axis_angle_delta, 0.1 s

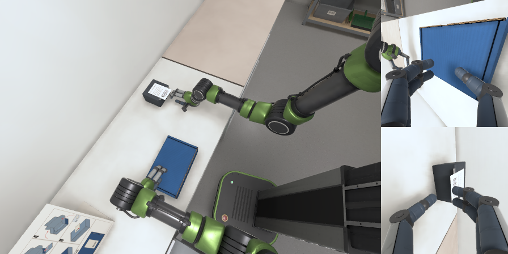R 627 -362 86, 87 -14 -48, 47 -8 88, 27, tips 0 -23 146, 12 22 147, -12 21 147. L 543 57 140, -16 -67 -72, 13 71 -69, 37, tips 0 27 145, 12 -27 147, -12 -27 146. Base. Camera 355 138 903, 16 -39 -91, -96 -29 -4

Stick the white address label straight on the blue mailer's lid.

right position: 0.4 -2.1 -0.3; rotation: -0.45 -0.76 -0.47 0.9; gripper: 2.7; thumb: 0.0 0.0 -0.1; index: 0.0 -0.1 0.0; middle: 0.0 0.1 0.0
left position: 0.0 0.0 0.0; gripper: 3.7; thumb: 0.0 0.0 0.0; index: 0.0 -0.1 0.0; middle: 0.0 0.0 0.0
base: 0.0 0.0 0.0
